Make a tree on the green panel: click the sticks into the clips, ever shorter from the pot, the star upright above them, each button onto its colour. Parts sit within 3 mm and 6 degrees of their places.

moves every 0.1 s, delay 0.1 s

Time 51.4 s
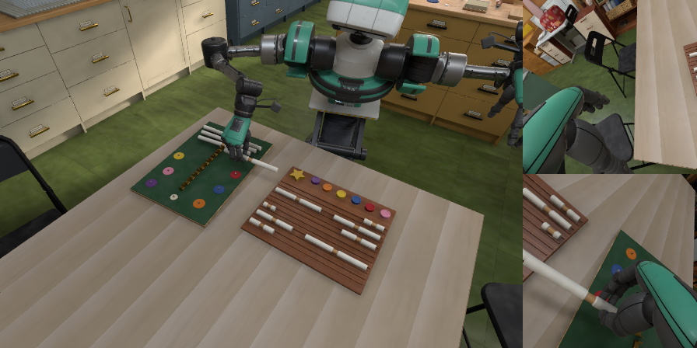C544 R483667447508599514451516414011t514532624i524558625m507558625r490542556l478542551e458621538 L650608411499600500507500600096t515512623i521394624m504394625r487393622l472396602e705610480

R463503536506499497500
R463505536506499497500
R464506534505499497500
R466507531505499497500e511483526
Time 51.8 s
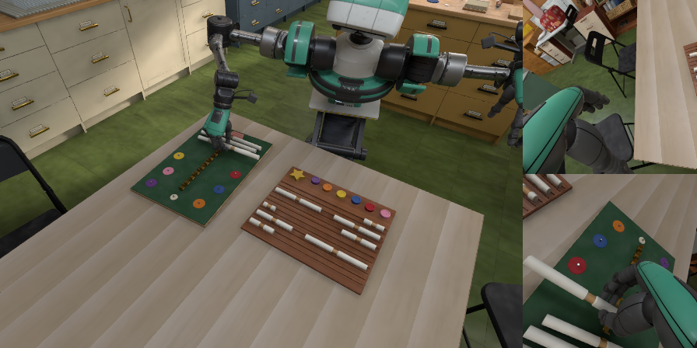C544 R468668463512597522453525415011t514532624i524558625m507558625r490542556l478542551e461608556 L650608411499600500507500600096t515512623i521394624m504394625r487393622l472396602e705610480

R472509526505499497500e508491517
R479510520505499497500
R486510512504499498500
R493509507
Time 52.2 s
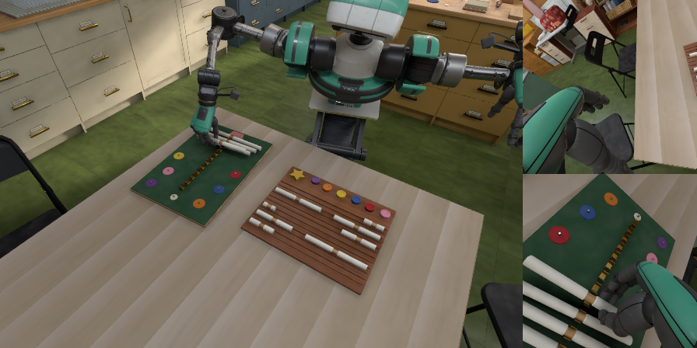C544 R457672474516595528456533416011t514532624i524558625m507558625r490542556l478542551e464603564 L650608411499600500507500600096t515512623i521394624m504394625r487393622l472396602e705610479

R498505503501499499500
hold
hold
Rt500514496r500501499
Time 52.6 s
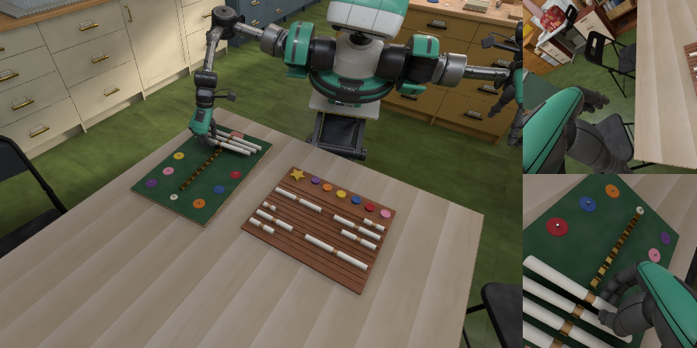C544 R456674475517594530457534416011t514532624i524558625m507558625r490542556l478542551e464603564 L650608411499600500507500600096t515512623i521394624m504394625r487393622l472396602e705610479

R500500499
R500504499501501501500
R499508498501502501500
R499510499
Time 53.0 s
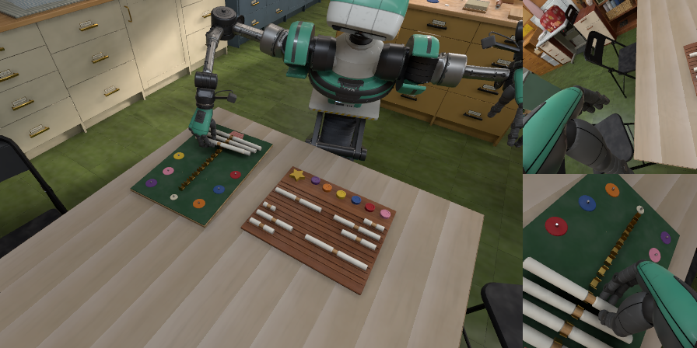C544 R456675474516594531456535417011t514532624i524558625m507558625r490543556l478542551e464603563 L650608411499600500507500600096t515512623i521394624m504394625r487393622l472396602e705610479

R499510500
R500509500
R501507500
R501504500
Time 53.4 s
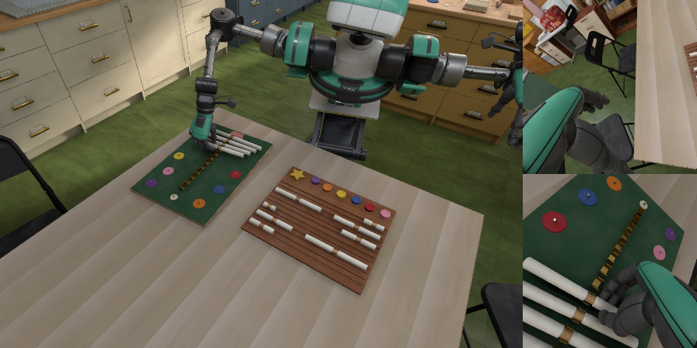C544 R456680474516594531456535417011t514532624i524558625m507558625r490543556l478542551e463604562 L650608411499600500507500600096t515512623i521394624m504394625r487393622l472396602e705610479

hold
R500500500
Rt502515496
hold
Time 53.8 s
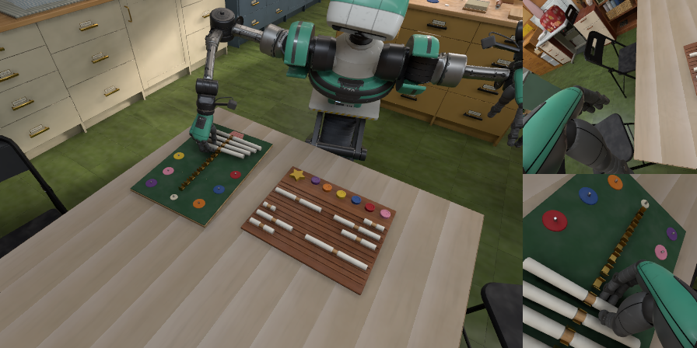C544 R456680474516594531456535417011t514532624i524558625m507558625r490543556l478542551e463604562 L650608411499600500507500600096t515512623i521394624m504394625r487393622l472396602e705610479

Rt501507498i499497499m500497499
Rt500500499i500499500m500499500
Rt500499500i500501500m500501500
Rt500499500i500502500m500502500
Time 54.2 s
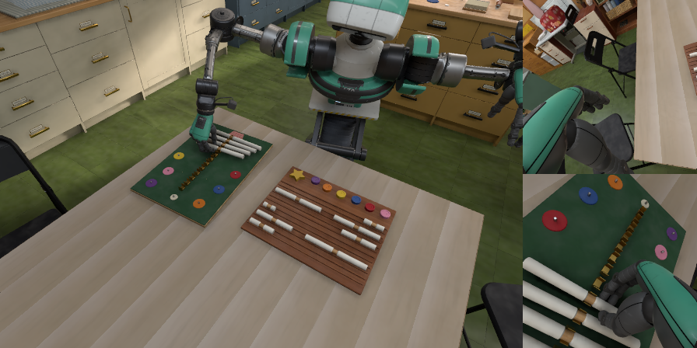C544 R456680474516594531456535417013t514531624i524558625m507559625r490543556l478542551e463604562 L650608411499600500507500600096t515512623i521394624m504394625r487393622l472396602e705610479

Rt500499500i500503500m500503500
Rt500499500i500502500
Ri500502500r500500501l500500501
Rt501501500i500502500m500501500r500498504l500499504
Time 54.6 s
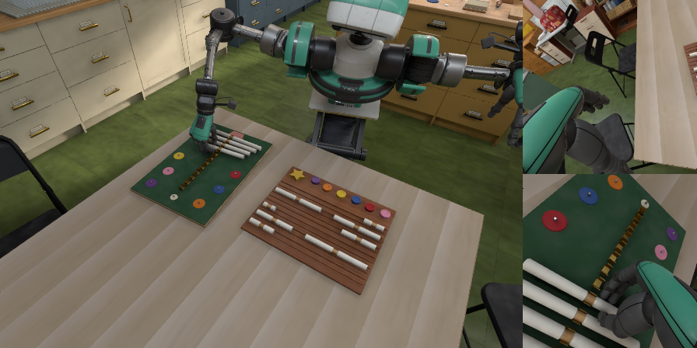C544 R456680474516594531456535417017t514530624i524561625m507562625r490543556l478542551e463604562 L650608411499600500507500600096t515512623i521394624m504394625r487393622l472396602e705610479

R500499500t501501500r500499503l500499503
R500497500r500498506l501497504
R500493500l501498503
R500489500r500500504l501499503
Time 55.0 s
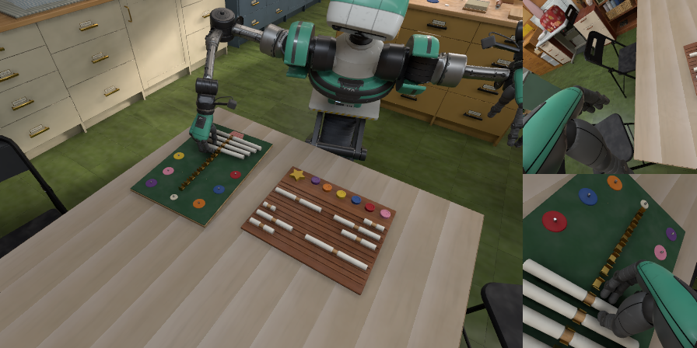C544 R456680474516594531456535417017t514531624i524563625m507562625r490541561l478539555e463604562 L650608411499600500507500600096t515512623i521394624m504394625r487393622l472396602e705610479

R503485497500500501500r500501503
R508482492499500501500r500500502l500500502
R516482483498500501500r500500502
R524484474497501502500l500500502
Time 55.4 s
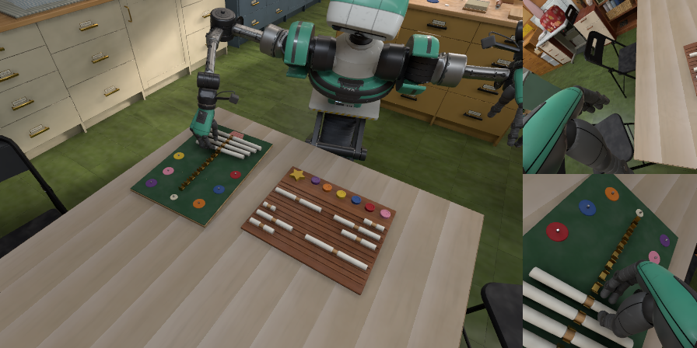C544 R458673472515594529455533417017t514531624i524563625m507562625r490541565l479539558e463604562 L650608411499600500507500600096t515512623i521394624m504394625r487393622l472396602e705610479

R530487467496501502500r500499501
R534489463496501502500
R536491461496500502500
R536493460496500502500
